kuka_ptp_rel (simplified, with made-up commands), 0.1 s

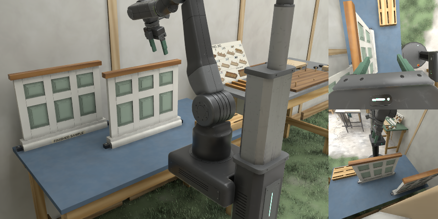R joints 3 29 69 -19 81 90, 575 -159 506, 0 -31 -95, -100 0 0, 80. Torso joints 519. Base. Camera -674 817 821, 73 -58 -37, -63 -78 0

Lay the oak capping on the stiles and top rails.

; hold
